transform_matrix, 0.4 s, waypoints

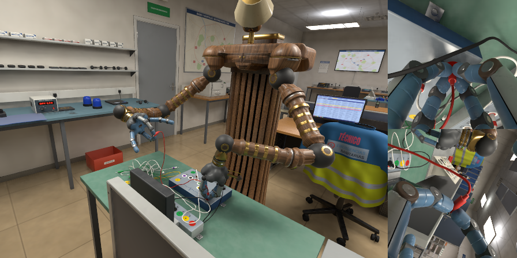R 668 -103 321, -12 96 -25, 40 27 88, 4, tips 0 -12 163, 115 0 177, -1 12 163, -116 0 177. L 553 166 67, 7 -18 -98, 27 95 -15, 6, tips 0 13 177, 12 -1 178, 0 -12 178, -12 0 177. Base. Camera 1219 665 661, -70 -65 -30, -69 72 5
right matrix: -0.910 0.397 -0.122 0.668 -0.009 0.274 0.962 -0.103 0.415 0.876 -0.246 0.321; gripper: 0.004; thumb: 0.000 -0.012 0.163; index: 0.115 0.000 0.177; middle: -0.001 0.012 0.163; ring: -0.116 0.000 0.177
left matrix: -0.960 0.270 0.068 0.553 0.255 0.950 -0.178 0.166 -0.113 -0.153 -0.982 0.067; gripper: 0.006; thumb: 0.000 0.013 0.177; index: 0.012 -0.001 0.178; middle: 0.000 -0.012 0.178; ring: -0.012 0.000 0.177
base: 0.000 0.000 0.000

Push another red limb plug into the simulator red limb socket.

right matrix: -0.910 0.397 -0.121 0.669 -0.008 0.275 0.961 -0.029 0.415 0.876 -0.247 0.278; gripper: 0.000; thumb: 0.000 0.003 0.150; middle: 0.000 -0.011 0.142
left matrix: -0.961 0.269 0.065 0.552 0.254 0.951 -0.177 0.166 -0.109 -0.154 -0.982 0.064; gripper: 0.030; thumb: 0.000 0.025 0.179; index: 0.025 0.000 0.179; middle: 0.000 -0.025 0.179; ring: -0.025 0.000 0.179
